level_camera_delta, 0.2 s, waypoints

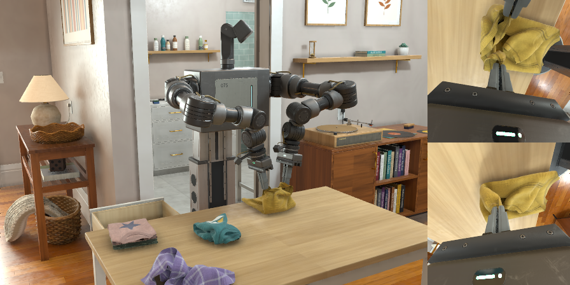R 194 539 1710, 21 98 4, -46 6 88, 2. L 286 539 1761, -15 98 -15, -46 7 88, 3. Base. Camera 1445, 0 21 98, 100 1 0

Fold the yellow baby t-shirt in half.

R487509527497500499498 L487509526498501499503 B500500500
